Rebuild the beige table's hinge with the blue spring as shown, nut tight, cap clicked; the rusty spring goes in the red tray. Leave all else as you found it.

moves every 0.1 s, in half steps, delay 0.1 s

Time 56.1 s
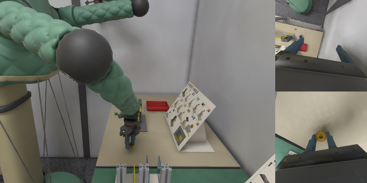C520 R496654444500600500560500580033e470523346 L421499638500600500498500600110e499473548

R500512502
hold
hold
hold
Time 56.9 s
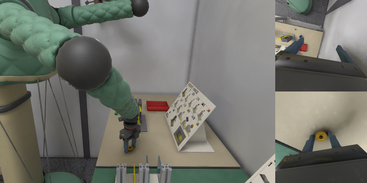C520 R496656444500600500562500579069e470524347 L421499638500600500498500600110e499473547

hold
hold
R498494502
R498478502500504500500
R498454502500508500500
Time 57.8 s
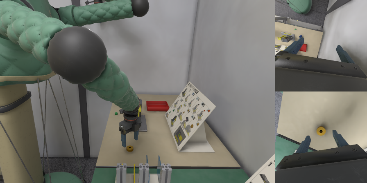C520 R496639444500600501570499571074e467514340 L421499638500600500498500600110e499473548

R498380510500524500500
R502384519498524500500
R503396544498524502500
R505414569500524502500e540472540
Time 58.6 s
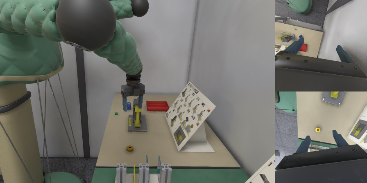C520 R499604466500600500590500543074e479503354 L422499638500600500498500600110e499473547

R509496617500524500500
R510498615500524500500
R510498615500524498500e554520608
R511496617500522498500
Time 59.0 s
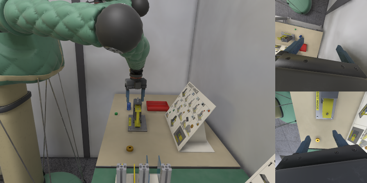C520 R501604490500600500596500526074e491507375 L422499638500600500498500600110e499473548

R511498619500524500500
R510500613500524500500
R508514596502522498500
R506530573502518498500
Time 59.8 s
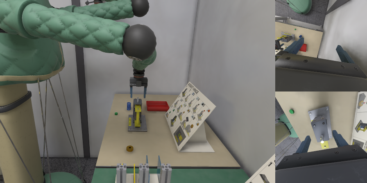C520 R505616521500600500600500503074e499519403 L421499639500600500498500600110e499473547

R498514498
hold
hold
hold
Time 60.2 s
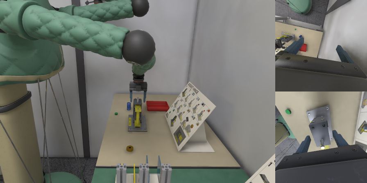C520 R505620521501600500600499503074e499520403 L421499639500600500498500600110e499473548

hold
hold
R498496498500500500460
R498496498500500500460
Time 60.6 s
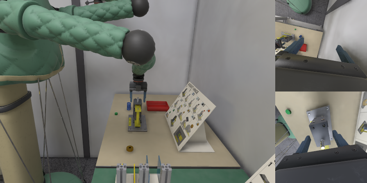C520 R505620521501600500600499503074e499520403 L421499638500600500498500600110e499473547

R498498500500500500460
R498498500500500500460
R497498497500500500490
R497498497502500500490
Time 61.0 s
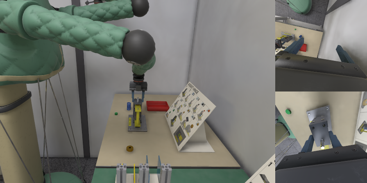C520 R505620521500600500600500503051e499520403 L421499639500600500498500600110e499473548

R498492498502500500490
R498480498500500500500
R498460500
R496436499
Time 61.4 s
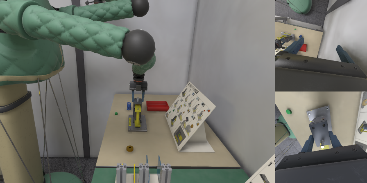C520 R505617521500600500600500503051e499518403 L421499638500600500498500600110e499473548

R491428486
R480436461
R468458430e484476431
R458478403e475482410
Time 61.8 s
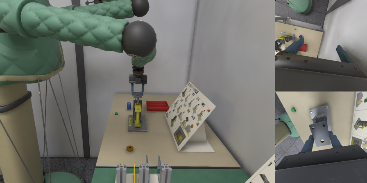C520 R503605516501600500600499503051e498511394 L421499639500600500498500600110e499473547

R450494391e468490405
R448498390e462492402
R449498388
R450498391
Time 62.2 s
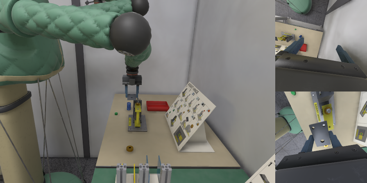C520 R493604494501600500600499503051e490508373 L421499638500600500498500600110e499473548

R448500392
R448500390e438494400
R450508393e435496406
R451524397e432504409
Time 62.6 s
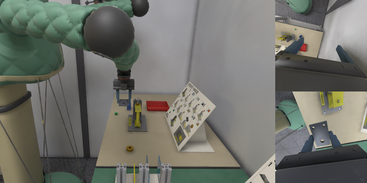C520 R483604472501600500600499503051e477507351 L421499638500600500498500600110e499473548

R456552412e440522427
R468580432e457538456
R480600459e478554487
R490612481e494564507
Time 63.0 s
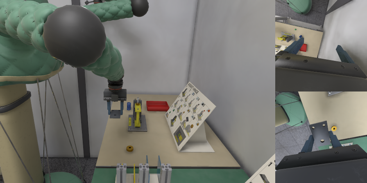C520 R475617455500600500600500503051e467514340 L421499638500600500498500600110e499473547

R497614497e506564520
R496618501e510566529
R496608501e508562528
R496596501e507556526
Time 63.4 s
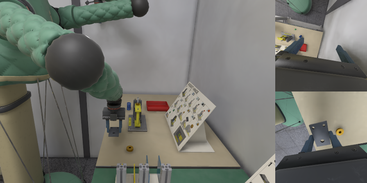C520 R475641454500600500600500503051e467527344 L422499638500600500498500600110e499473547

R498574502e505546524
R500544502e504528517
R500522502e506512511
R498506502e505506507
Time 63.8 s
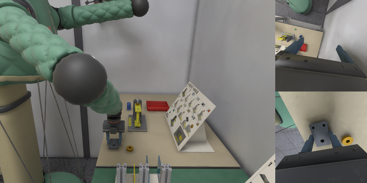C520 R475655453500600500600500503051e468533347 L421499638500600500498500600110e499473547

R498500502
hold
hold
R498500502500500500513
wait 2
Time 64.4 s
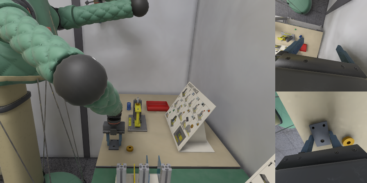C520 R475656454500600500600500503051e468534347 L421499638500600500498500600110e499473547

hold
R498488502
R498470502
R498444502
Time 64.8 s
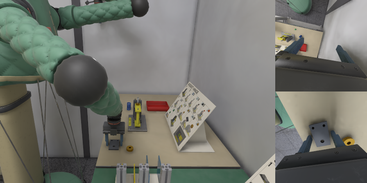C520 R475655454500600500600500503064e468533347 L422499638500600500498500600110e499473547

R498416502e501454484
R498394502e502440482
R498388502e500438482
R498390502e500440484
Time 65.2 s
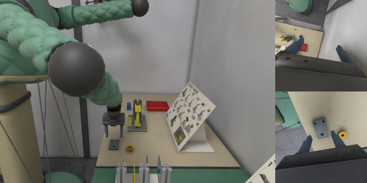C520 R474637454500600500600500503064e467522342 L421499638500600500498500600110e499473547

R501386504e499440485
R506392518e509446498
R515400536e526448520
R526416559
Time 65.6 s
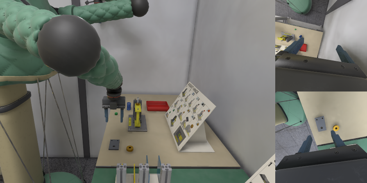C520 R476615456500600500600500503064e468510341 L421499638500600500498500600110e499473547

R536438580
R541462593
R544482598
R546494600e564506598
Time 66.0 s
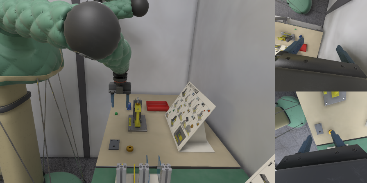C520 R483604472500600500600500503064e480507356 L422499638500600500498500600110e499473547

R547496603e562504602
R545496602
R544498598
R546498598
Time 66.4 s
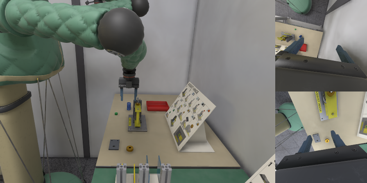C520 R493604492499600500600501503064e491509376 L422499638500600500498500600110e499473547

R546498600
R542504589e531514591
R532520570
R521540544
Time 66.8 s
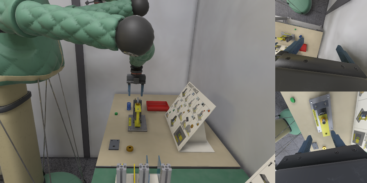C520 R503605512499600500600501503064e498511394 L421499639500600500498500600110e499473548

R508560518
R500564500
R497554497
R498536498
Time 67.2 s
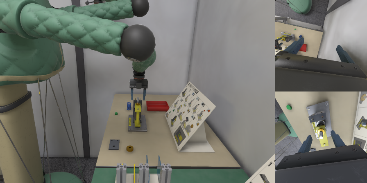C520 R505617516500600500600500503064e498519398 L421499638500600500498500600110e499473547

R498524500
R498514500
R498504498
hold
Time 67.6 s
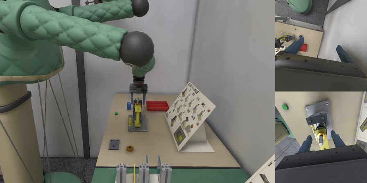C520 R505622516500600500600500503064e498521399 L421499639500600500498500600110e499473548

hold
hold
R497498497500500500460
R496498499500500500460
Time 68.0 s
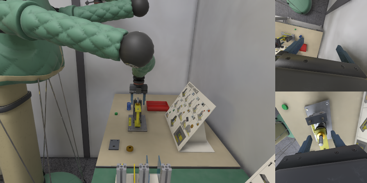C520 R505622516500600500600500503064e498521399 L421499638500600500498500600110e499473548

R498498500500500500460
R498496500500500500460
R498496498500500500468
hold
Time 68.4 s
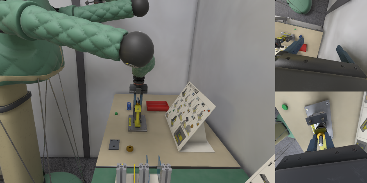C520 R505622516500600500600500503025e498521399 L421499639500600500498500600110e499473548

R498490498
R498476498
R498450498e504472499
R496424499
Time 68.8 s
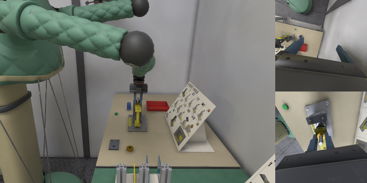C520 R505619516500600500600500503025e498518398 L421499638500600500498500600110e499473548

R490418488
R476432468
R460458442
R446480421
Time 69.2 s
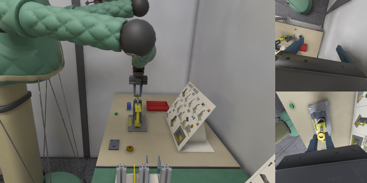C520 R502605512500600500600500503025e497510391 L421499639500600500498500600110e499473547

R438494409
R438498409e467496417
R438500411e464496420
R438506411e460498420
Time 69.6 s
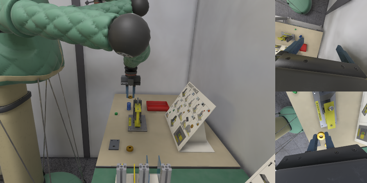C520 R490604494500600500600500503025e490509373 L421499638500600500498500600110e499473548

R439524415e458514423
R445546422e459526434
R456572439e467542454
R472590459e478554479
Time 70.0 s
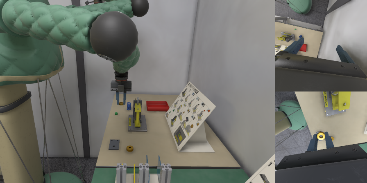C520 R479611478500600500600500503025e482513359 L421499638500600500498500600110e499473548

R484602480e490560500
R492606492e497560514
R496606499
R498606502
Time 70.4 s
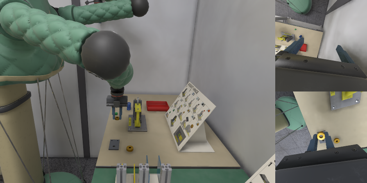C520 R476632473499600500600501503025e480526360 L422499638500600500498500600110e499473547

R498598502
R498582500e499548522
R498560500
R498538502
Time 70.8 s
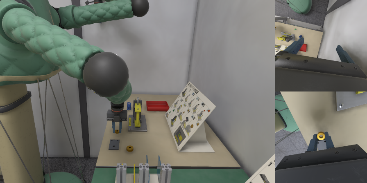C520 R476652473499600500600501503025e479536364 L421499638500600500498500600110e499473547

R498518502
hold
hold
R498498500
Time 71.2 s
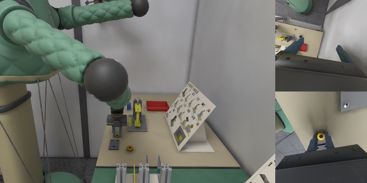C520 R476656474500600500600500503025e479538365 L421499638500600500498500600110e499473547

hold
hold
R500500502
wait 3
R498500502500500498533
hold
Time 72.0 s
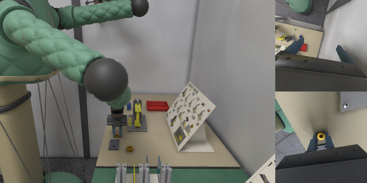C520 R476656474500600500600500503025e479538365 L421499638500600500498500600110e499473547

hold
hold
hold
hold
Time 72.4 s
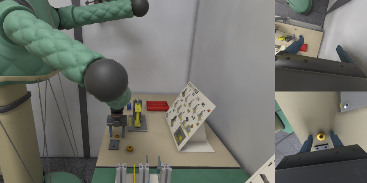C520 R476656474500600500600500503058e479538365 L421499638500600500498500600110e499473547

R498488500
R498472500
R498446500
R498418502e509452488
R500396500e510436484
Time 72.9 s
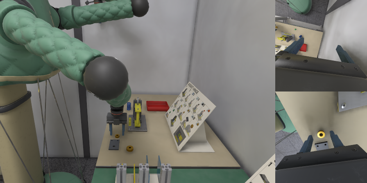C520 R476649474500600500600500503058e479533363 L421499638500600500498500600110e499473547

R498388502e508434483
R498388502e504440482
R501390504e507436487
R510394512500500502500
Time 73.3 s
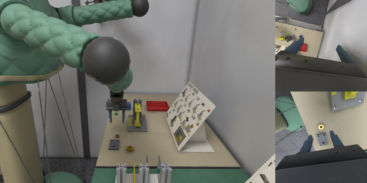C520 R476626474501600500600499503058e480519359 L421499638500600500498500600110e499473547

R519400527
R535412545
R549434564e538464558
R561460577
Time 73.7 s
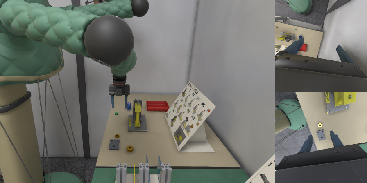C520 R482608480500600500600500503058e485510364 L421499638500600500498500600110e499473547

R566480582
R566492582
R568496582
R559506574e531512581
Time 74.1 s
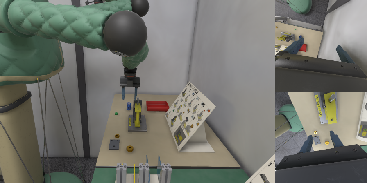C520 R496604497499600500600501503058e493509380 L422499638500600500498500600110e499473547

R547520557
R531542537
R513564515
R502574502
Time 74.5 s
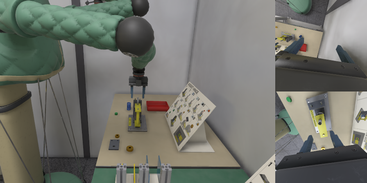C520 R505610508499600500600501503058e496514390 L421499639500600500498500600110e499473548

R498566498
R497550495
R497530497
R497516497
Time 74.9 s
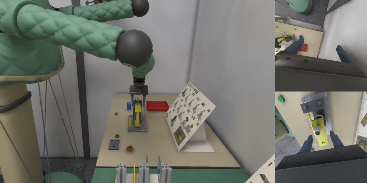C520 R505623508500600500600500503058e496521392 L421499638500600500498500600110e499473548

hold
hold
hold
hold
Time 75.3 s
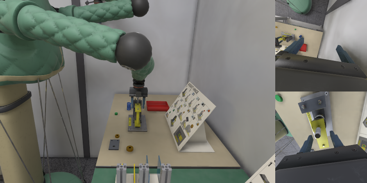C520 R505625508500600500600500503058e495522392 L421499638500600500498500600110e499473548

hold
R498496498
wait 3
R498496498500500500460
R498496498500500500460
R498496498500500500460
R498498500500500500463
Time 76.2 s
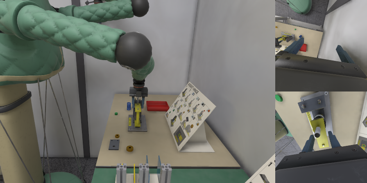C520 R505624508500600500600500503035e495522392 L421499638500600500498500600110e499473548

Re503498507
hold
R497488497
R497470497
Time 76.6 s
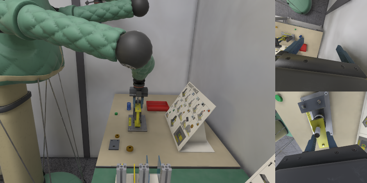C520 R505624508500600500600500503035e496520392 L421499638500600500498500600110e499473548

R498440500
R498412500
R501406484
R507424459
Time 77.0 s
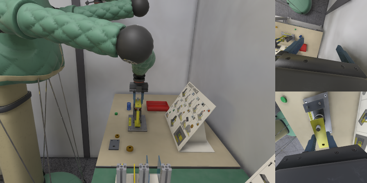C520 R505611508500600500600500503035e496512389 L421499638500600500498500600110e499473548

R516456428e480472440
R523480403500500500500e470478422
R526496389e462490414
R528502383e456494410
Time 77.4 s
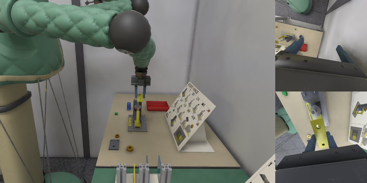C520 R509604493500600500600500503035e490507372 L421499638500600500498500600110e499473547

R526512389e458500423
R524530399e459514434
R521558413e468526452
R514584436
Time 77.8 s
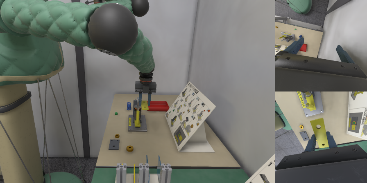C520 R515608471500600500600500503035e481508357 L421499638500600500498500600110e499473548

R508602463
R503610484
R500610498e510562531
R498614502
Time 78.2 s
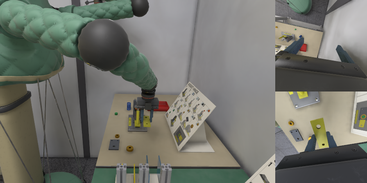C520 R517630464499600500600501503035e480519358 L421499638500600500498500600110e499473548

R498604502
R496592501
R496568501
R496544501
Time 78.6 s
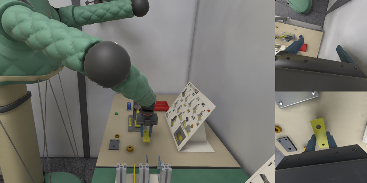C520 R517651463500600500600500503035e480530363 L421499638500600500498500600110e499473548

R498522502
hold
hold
hold
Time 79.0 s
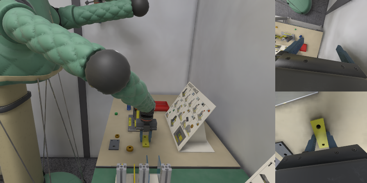C520 R517655464500600499600500503035e480532364 L421499638500600500498500600110e499473548

R498500500502498500531
hold
hold
hold
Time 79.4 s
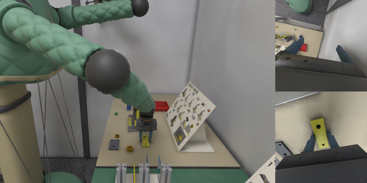C520 R517656464500600500600500504063e480532364 L421499638500600500498500600110e499473547

hold
hold
R498494502
R498478502
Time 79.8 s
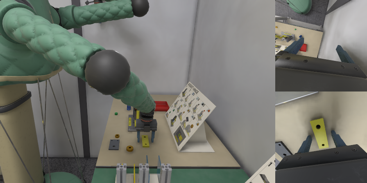C520 R517656464500600500600500504066e480532364 L421499638500600500498500600110e499473548

R498454500e506476499
R498420500e506454489
R500394502
R498384502
